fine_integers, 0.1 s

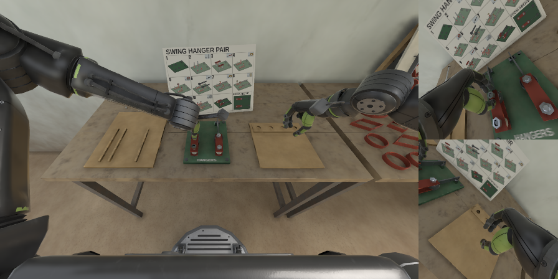R 435 -288 119, 0 -1 -100, 97 25 -1, 24, tips 15 27 124, 24 66 125, 6 66 125, -10 40 66, -21 39 59. L 474 58 54, 4 1 -100, -99 -12 -4, 23, tips 15 -28 124, 24 -66 126, 6 -66 125, -10 -41 66, -21 -39 60. Base. Head 0 50. Camera 99 -1 463, 64 0 -77, 0 -100 0
43498,-28756,11948,19218,24842,-140,2433,1536,2705,12401,2398,6646,12492,611,6630,12504,-976,4043,6604,-2103,3921,5916,47390,5781,5370,-23212,20668,-410,2316,1499,-2781,12442,2359,-6580,12570,610,-6614,12497,-964,-4060,6571,-2143,-3886,5987,0,0,0,-8,8708

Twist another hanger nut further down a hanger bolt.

43473,-28820,11932,19219,24848,-135,2418,1541,2659,12400,2399,6641,12493,687,6678,12521,-982,4063,6604,-2150,3930,5859,47477,5570,5379,-26903,15334,-368,2288,1515,-2788,12443,2356,-6575,12571,610,-6605,12492,-968,-4065,6515,-2126,-3887,5990,-7,9,1,-14,8706
